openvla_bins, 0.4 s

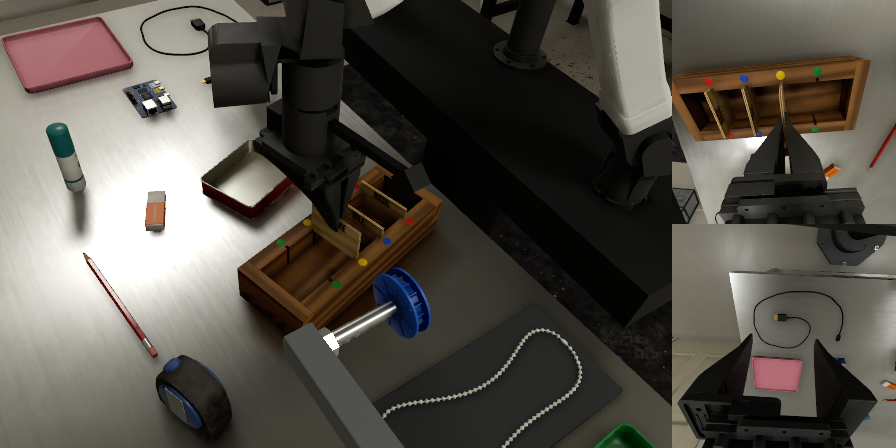R -188 -509 947, -12 66 74, 50 68 -53, 75. L 0 -3 657, -7 68 73, -66 52 -54, 2. Camera 563, 6 -68 -73

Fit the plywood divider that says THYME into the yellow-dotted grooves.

128 128 128 128 128 128 255 127 138 138 129 128 127 0
